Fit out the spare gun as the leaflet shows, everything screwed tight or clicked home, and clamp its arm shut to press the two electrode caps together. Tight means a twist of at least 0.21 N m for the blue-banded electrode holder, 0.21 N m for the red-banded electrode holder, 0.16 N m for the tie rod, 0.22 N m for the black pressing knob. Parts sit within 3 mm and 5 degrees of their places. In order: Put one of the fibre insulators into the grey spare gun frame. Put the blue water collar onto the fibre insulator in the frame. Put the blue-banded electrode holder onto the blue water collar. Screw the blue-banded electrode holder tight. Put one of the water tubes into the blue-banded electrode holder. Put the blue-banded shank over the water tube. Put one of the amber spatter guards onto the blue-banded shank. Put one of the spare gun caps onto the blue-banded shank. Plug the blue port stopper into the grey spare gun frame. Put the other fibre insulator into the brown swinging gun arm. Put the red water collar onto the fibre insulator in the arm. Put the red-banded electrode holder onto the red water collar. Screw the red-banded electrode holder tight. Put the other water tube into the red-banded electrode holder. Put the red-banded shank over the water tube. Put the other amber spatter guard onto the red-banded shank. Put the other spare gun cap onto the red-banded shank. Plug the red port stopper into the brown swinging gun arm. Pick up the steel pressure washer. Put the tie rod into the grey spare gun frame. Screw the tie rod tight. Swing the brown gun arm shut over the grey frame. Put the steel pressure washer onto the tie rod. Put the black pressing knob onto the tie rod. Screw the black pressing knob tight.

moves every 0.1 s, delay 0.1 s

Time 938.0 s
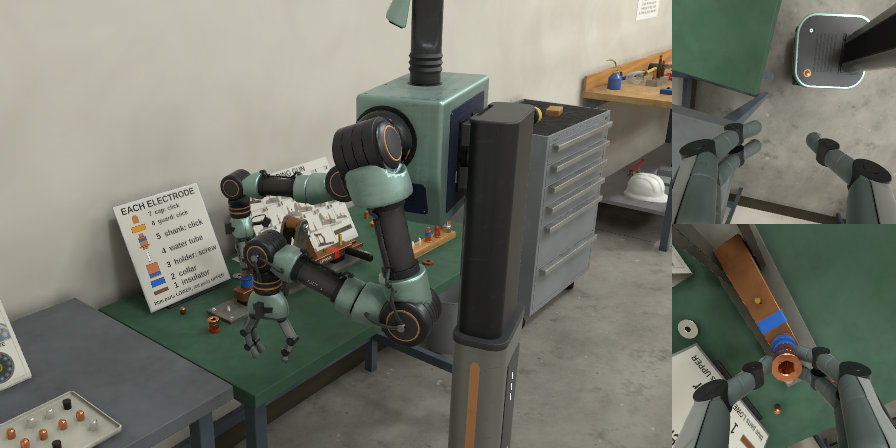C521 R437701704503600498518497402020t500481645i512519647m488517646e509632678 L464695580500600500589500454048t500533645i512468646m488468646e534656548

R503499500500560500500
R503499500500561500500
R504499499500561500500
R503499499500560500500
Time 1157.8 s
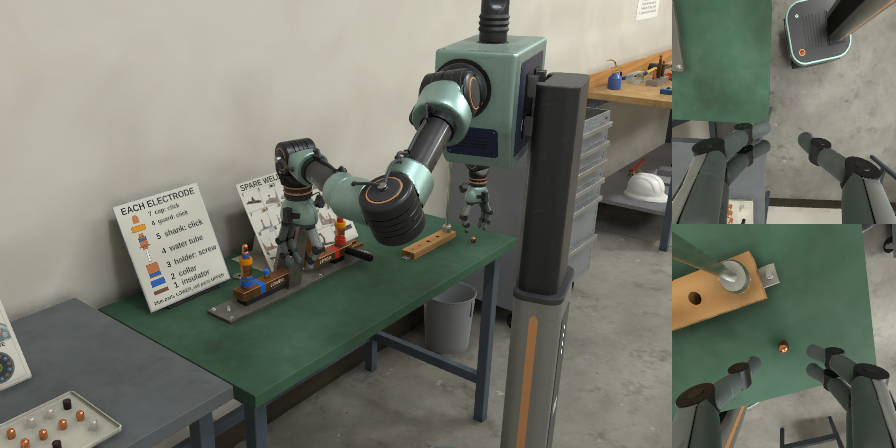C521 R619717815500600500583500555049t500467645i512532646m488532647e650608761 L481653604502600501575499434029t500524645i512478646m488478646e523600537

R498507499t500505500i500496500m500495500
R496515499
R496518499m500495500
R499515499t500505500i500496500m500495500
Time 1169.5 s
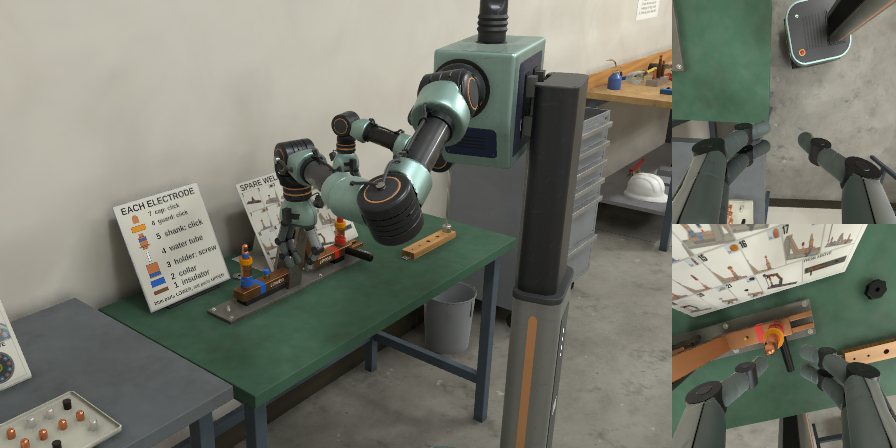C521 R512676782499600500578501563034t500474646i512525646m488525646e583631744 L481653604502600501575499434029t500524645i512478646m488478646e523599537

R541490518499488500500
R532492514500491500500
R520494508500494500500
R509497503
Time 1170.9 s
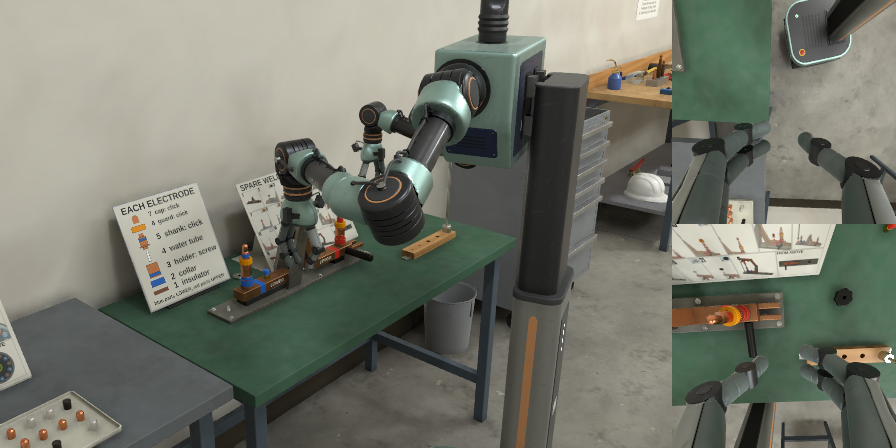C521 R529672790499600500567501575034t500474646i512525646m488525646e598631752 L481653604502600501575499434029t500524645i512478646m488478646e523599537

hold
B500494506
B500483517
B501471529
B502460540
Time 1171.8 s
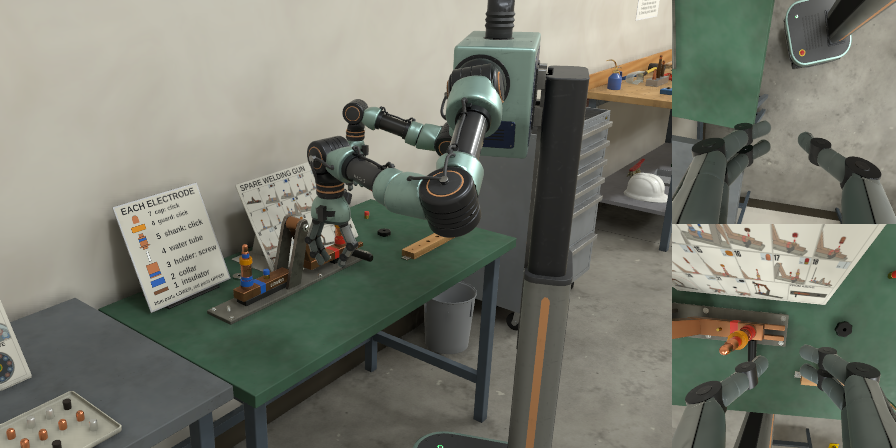C521 R511672800499600499550501587034t500474646i512525646m488525646e586631777 L502653608502600502587499451029t500524645i512478646m488478646e557600552

B506432568
B505435566
B504439561
B504443558
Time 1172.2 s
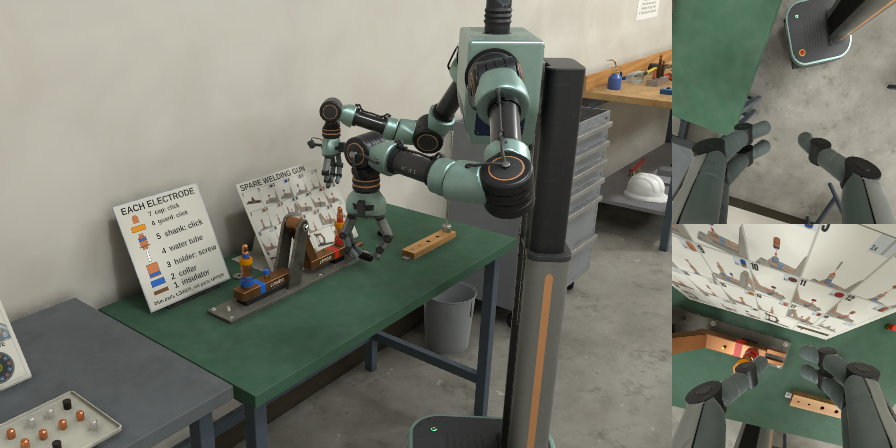C521 R492673807499600499532501595034t500474646i512525646m488525646e570631799 L521653617501600502595499469029t500524645i512478646m488478646e586600572

B503452549
B502463538
B501472528
B501485515
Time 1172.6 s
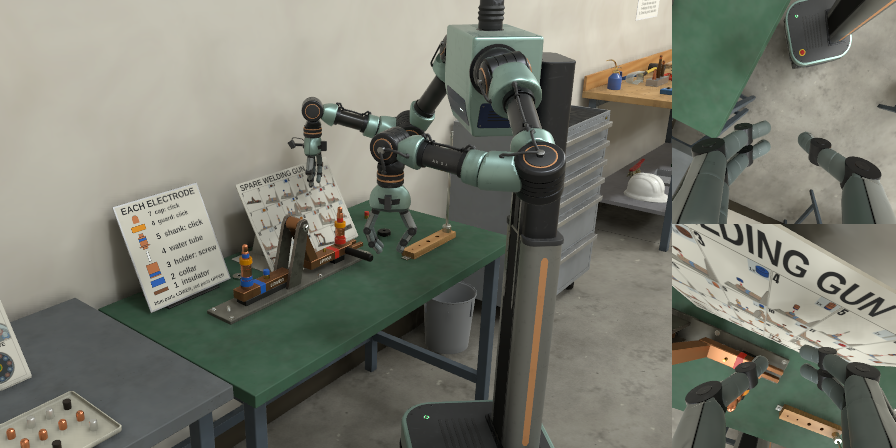C521 R480673810499600499521501598034t500474646i512525646m488525646e559631810 L531653625501600502598499480029t500524645i512478646m488478646e602599587

hold
hold
hold
hold
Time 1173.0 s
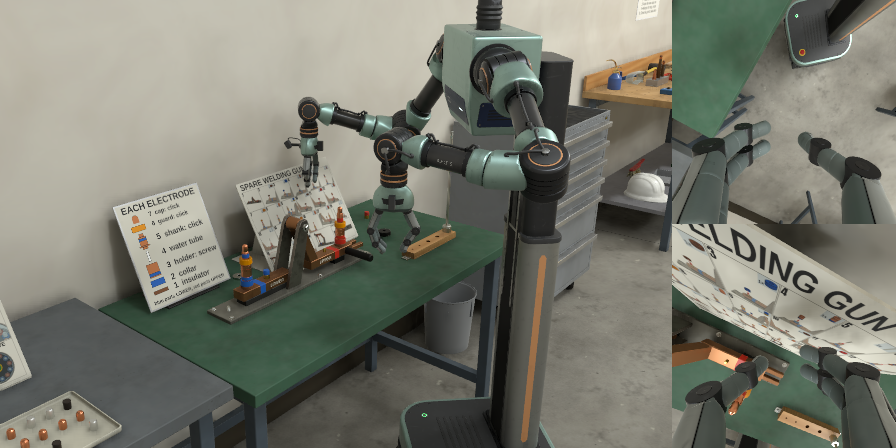C521 R479672808499600499520501598034t500474646i512525646m488525646e558631811 L532653624501600502598499481029t500524645i512478646m488478646e603599588

hold
hold
hold
hold
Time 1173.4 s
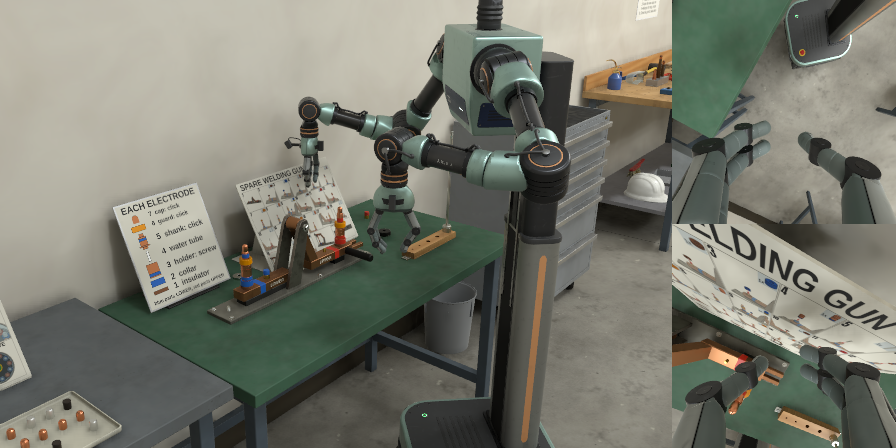C521 R480673809499600499520501598034t500474646i512525646m488525646e558631811 L532653624501600502598499481029t500524645i512478646m488478646e603599588

hold
R511489503500498500500
R521484508500495500500
R534496514500491500500
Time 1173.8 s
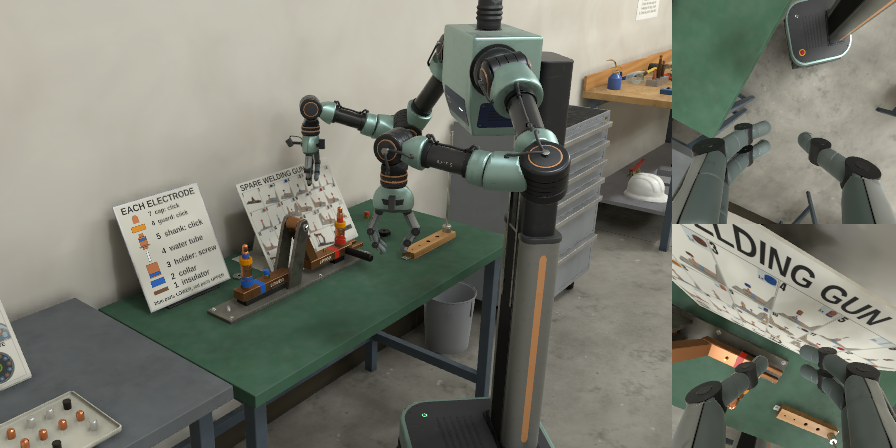C521 R483669810499600499516501599034t500474646i512525646m488525646e561630815 L532653624501600502598499481029t500524645i512478646m488478646e603599588

R543515518500489500500
R547523519500488500500
R547524519500488500500
R545525521499488499500
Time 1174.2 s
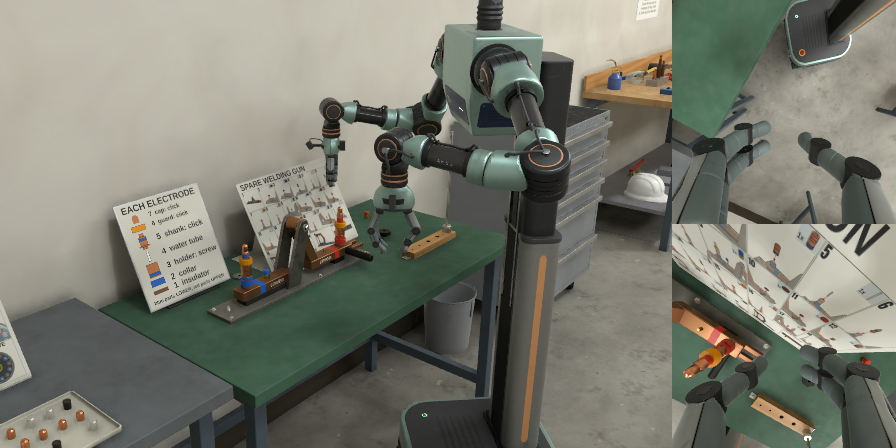C521 R502677818499600500500500600034t500474646i512525646m488525646e581625831 L532653624501600502598499481029t500524645i512478646m488478646e603599588

R543526525499488499500
R538527530500488500500
R534527534500487500500
R528526539500487500500
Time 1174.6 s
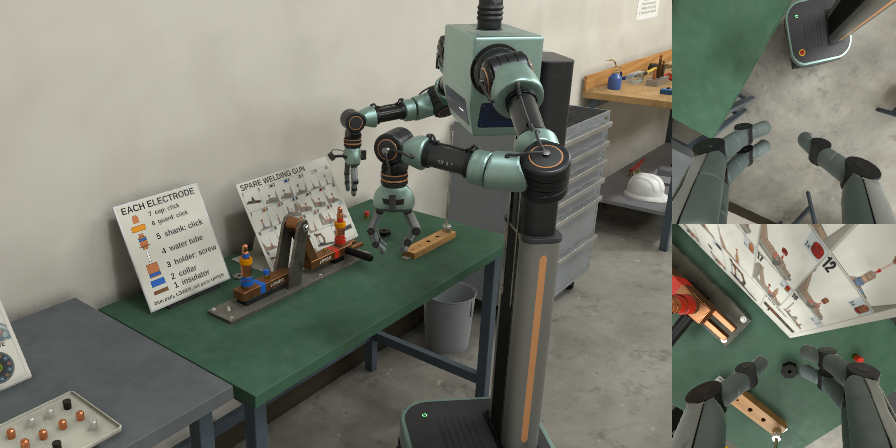C521 R518689830500600500481500598034t500474646i512525646m488525646e594610845 L532653624501600502598499481029t500524645i512478646m488478646e603600588

R523525543500488500500
R516524545500488500500
R512524548500488500500
R509524550500489500500
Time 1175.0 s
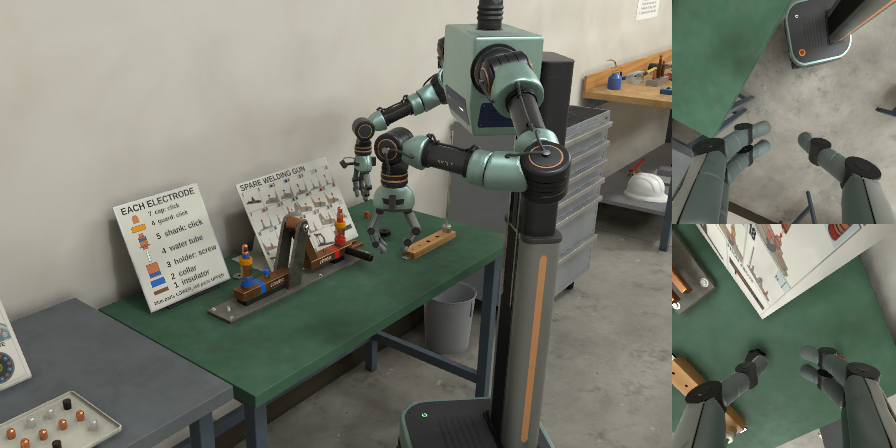C521 R526700849500600499464501593034t500474646i512525646m488525646e596604848 L532653624501600502598499481029t500524645i512478646m488478646e603600588

R508523550501489500500
R507523550501488500500
R506523548501489501500
R505523537501492501500
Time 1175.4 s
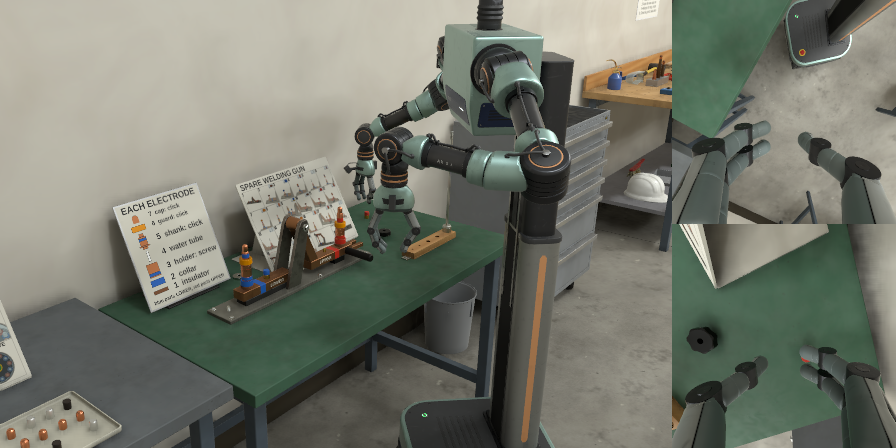C521 R529710870500600499449501586034t500474646i512525646m488525646e591611844 L532653624501600502598499481029t500524645i512478646m488478646e602600588

R504520521501495500500
R502512509501497500500
hold
hold
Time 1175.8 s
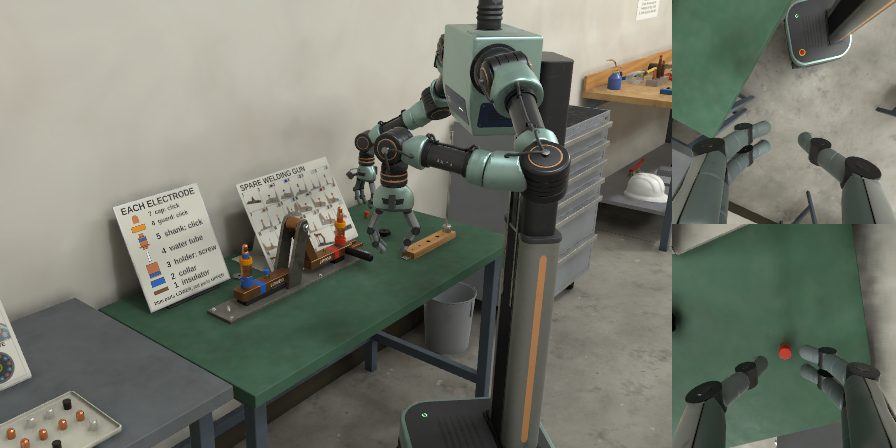C521 R529716876500600500445500584034t500474646i512525646m488525646e587615841 L532653624501600502598499481029t500524645i512478646m488478646e603600588

hold
hold
hold
R500499499
R500499498
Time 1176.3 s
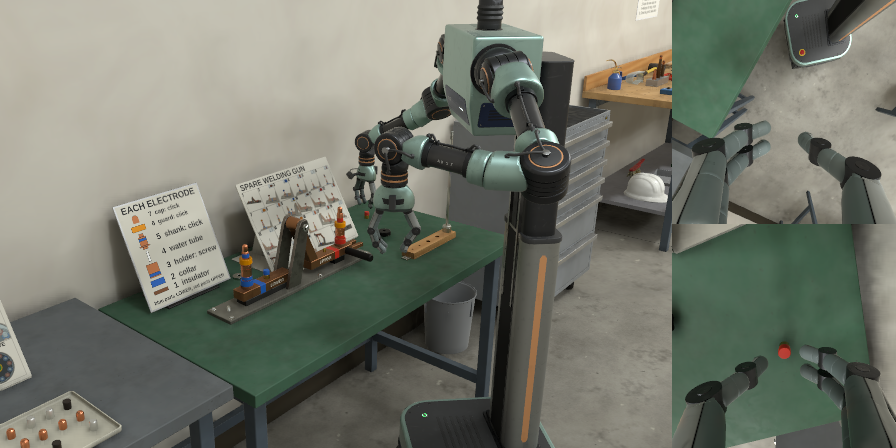C521 R529716876500600500445500584034t500474646i512525646m488525646e587615841 L532653624501600502598499481029t500524645i512478646m488478646e603600588

hold
hold
hold
R503506500
R506514500
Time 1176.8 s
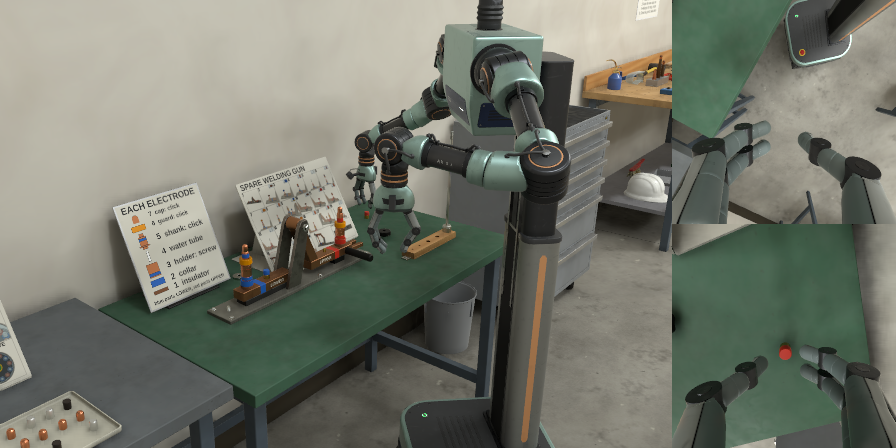C521 R529716876500600500445500584034t500474646i512525646m488525646e587616840 L532653624501600502598499481029t500524645i512478646m488478646e603600588

R505518500
R502516501
R501513500
R501509500
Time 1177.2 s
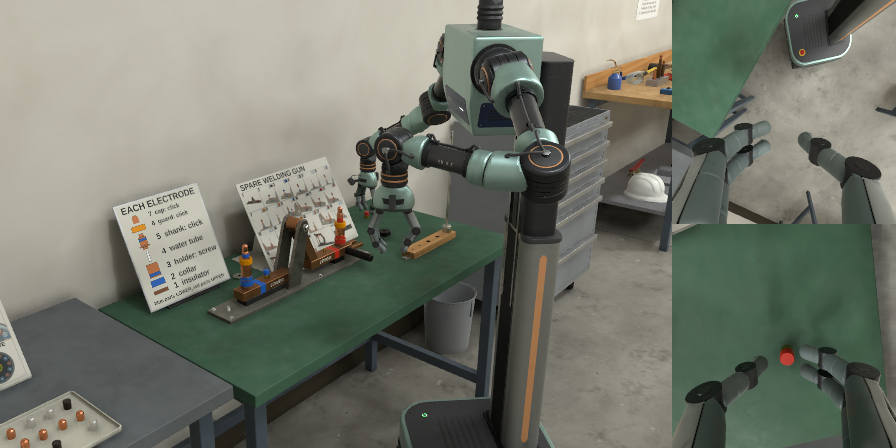C521 R530723876500600500445500584034t500474646i512525646m488525646e582620836 L532653624501600502598499481029t500524645i512478646m488478646e603600588

R501504500500500500500
R501501500
hold
hold
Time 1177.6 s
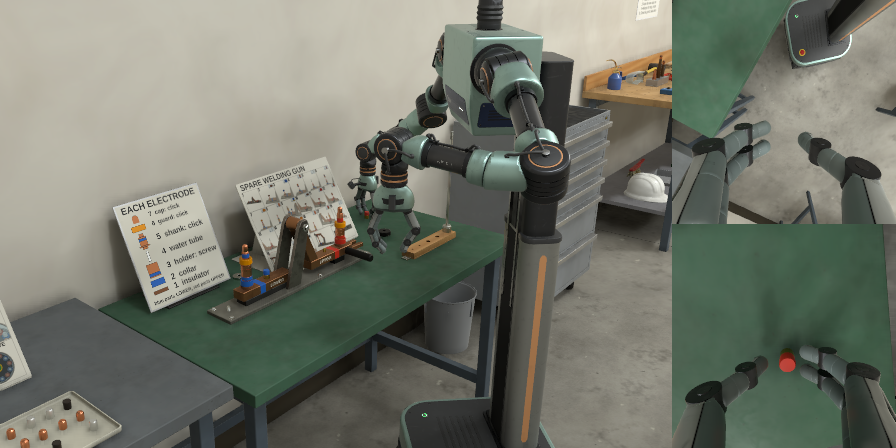C521 R531725876500600500445500584034t500474646i512525646m488525646e581621835 L532653624501600502598499481029t500524645i512478646m488478646e603600588

Rt500505500i500497501m500497501
Ri500496501m500496501
Rt500505500i500496500m500496500
Rt500505500i500494500m500494500
Rt500505500i500494500m500494500
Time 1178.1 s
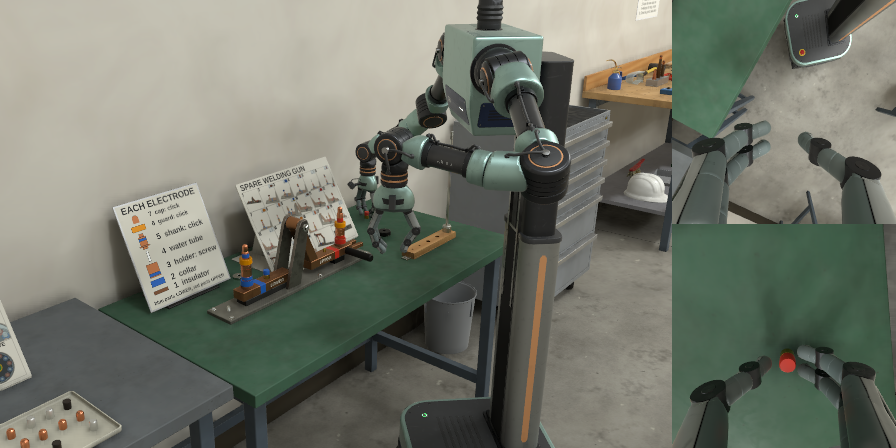C521 R531725876500600500445500584026t500479646i512522647m488522647e581621835 L532653624501600502598499481029t500524645i512478646m488478646e603600588

Rt500505500
Rt500505500i500494500m500494500
Rt500505500i500494500m500494500
Rt500505500i500494500m500494500
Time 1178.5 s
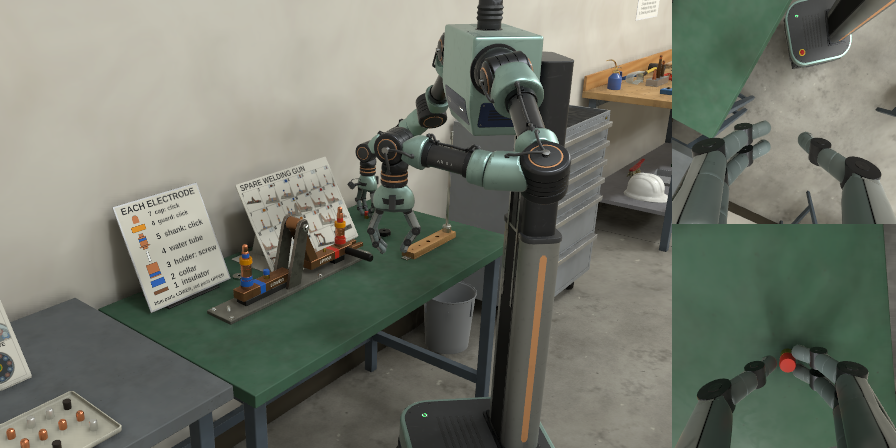C521 R531725876500600500445500584014t500485646i512515647m488515647e581621835 L532653624501600502598499481029t500524645i512478646m488478646e603600588

Rt500503500i500494500m500494500
Rt500503499i500497499m500497499
Rt500506497i500496497m500496497
Rt500510495i500494496m500494496
hold
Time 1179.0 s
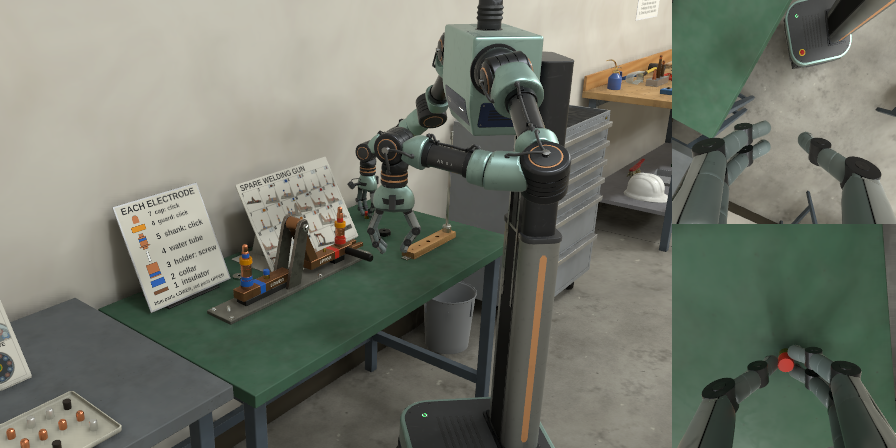C521 R531725876500600500445500584009t500487646i512513647m488512647e581621835 L532653624501600502598499481029t500524645i512478646m488478646e603600588

R500497500i500493498m500493498
R501491500t500508497
R501483500
R501479499501499500500i500492497
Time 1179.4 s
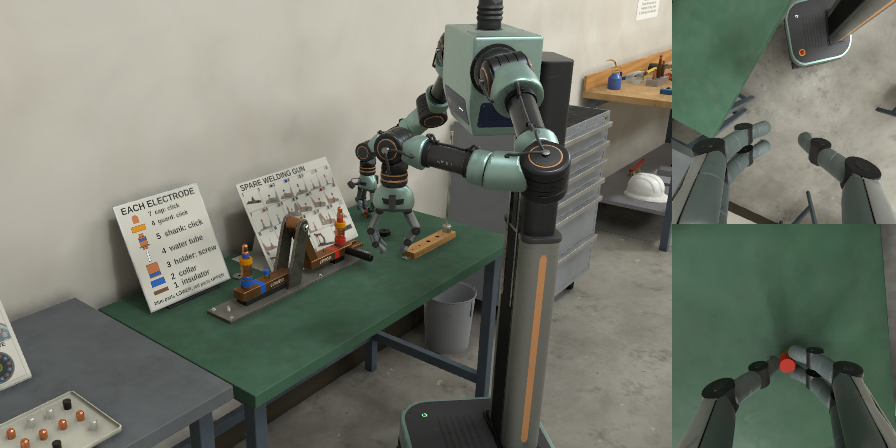C521 R530723876500600500445500584008t500488645i512513647m488512647e584619837 L532653624501600502598499481029t500524645i512478646m488478646e602600588

R501477496502497501500
R500474490504492503500
R499471484506486505500
R496469472505477504500
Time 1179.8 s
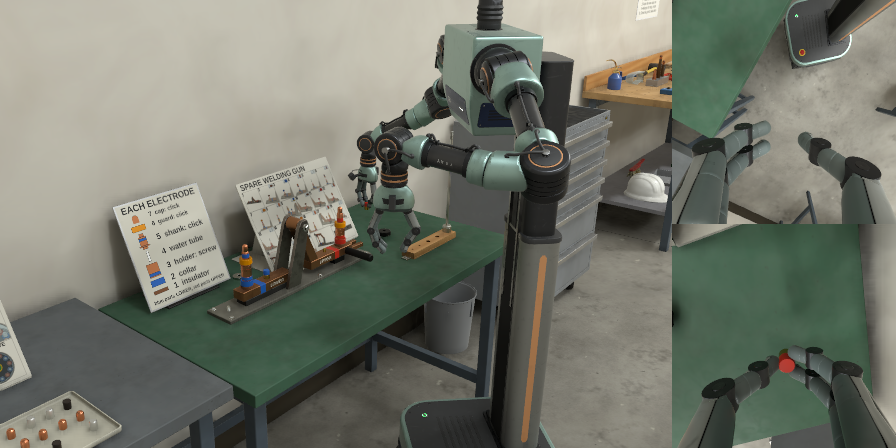C521 R530713874497600505439495579008t500487645i512512647m488512647e594610845 L532653624501600502598499481029t500524645i512478646m488478646e603600588

R491467462503468501500
R485468456501463498500
R482472455499463496500
R479474455498465497500
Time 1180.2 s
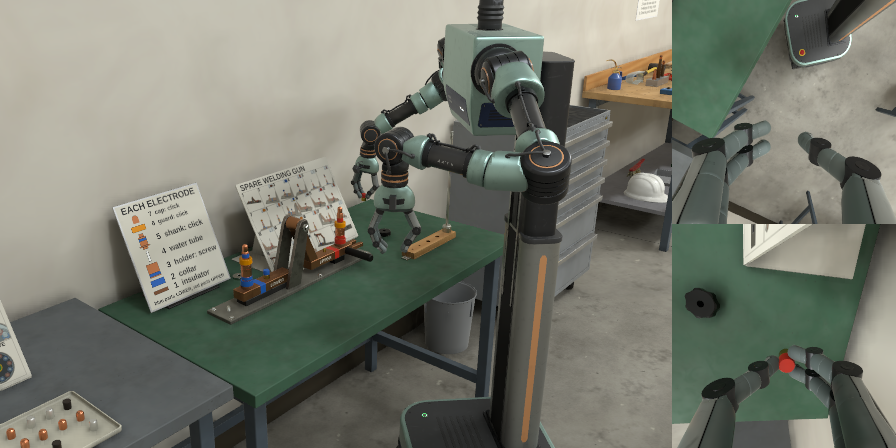C521 R525700858494600507410491542008t500487645i512512647m488512647e596600850 L532653624501600502598499481029t500524645i512478646m488478646e603600588

R478476455496470499500
R478477454493473499500
R478479455492475499500
R476480454492476500500
